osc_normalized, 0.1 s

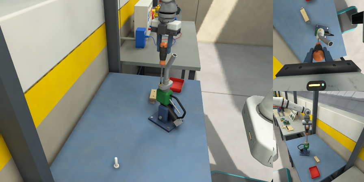R 557 -35 396, 1 0 -100, -97 25 -1, 33. Base. Camera 448 816 744, 22 -81 -55, -97 -26 0

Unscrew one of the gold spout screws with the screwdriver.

[0.000, 0.000, 0.000, -0.002, -0.006, 0.347, 0.57, 0.000, 0.000, 0.000]
